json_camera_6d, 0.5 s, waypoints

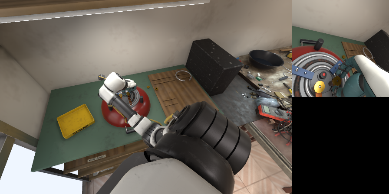R -114 -27 774, -1 63 78, 42 -71 57, 28, tips 15 25 124, 24 69 125, 6 68 125, -10 41 65, -22 39 59. Base. Head -51 51. Camera 732, 0 -63 -78
{"arm": {"position": [-0.114, -0.027, 0.774], "rotation": [-0.909, -0.327, 0.256, 0.416, -0.706, 0.573], "gripper": 0.028, "thumb": [0.015, 0.025, 0.124], "index": [0.024, 0.069, 0.125], "middle": [0.006, 0.068, 0.125], "ring": [-0.010, 0.041, 0.065], "little": [-0.022, 0.039, 0.059]}, "base": [0.000, 0.000, 0.000], "head": [-0.890, 0.888]}

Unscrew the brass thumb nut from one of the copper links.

{"arm": {"position": [-0.116, -0.025, 0.776], "rotation": [-0.601, -0.618, 0.507, 0.799, -0.467, 0.378], "gripper": 0.028, "thumb": [0.015, 0.025, 0.124], "index": [0.024, 0.068, 0.125], "middle": [0.006, 0.068, 0.125], "ring": [-0.010, 0.040, 0.065], "little": [-0.021, 0.039, 0.059]}, "base": [0.000, 0.000, 0.000], "head": [-0.890, 0.888]}
